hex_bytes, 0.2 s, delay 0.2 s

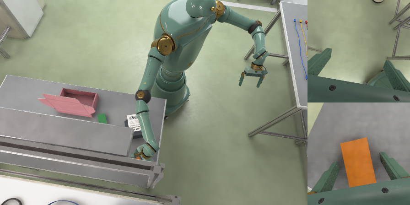R -42 1252 185, -34 92 -21, -52 1 86, 86. L 684 1124 667, -3 86 -50, -100 1 8, 110. Base. Camera 1272, 3 91 42, 100 -4 0

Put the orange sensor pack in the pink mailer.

7FE7FB80781380980894F800800800800800800000800800800
